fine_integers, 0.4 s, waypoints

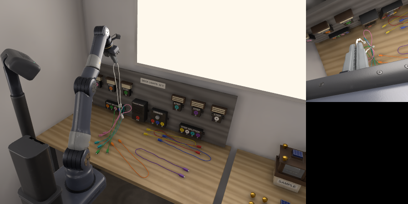R 583 117 539, 47 -4 -88, -10 -99 -1, 2. Base. Camera -561 -721 1037, 78 38 -49, 46 -89 4
58271,11738,53940,30225,-1619,7678,239,0,0,0

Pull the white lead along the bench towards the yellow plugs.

58267,11739,53954,30127,-1603,7663,0,-32,-12,-3
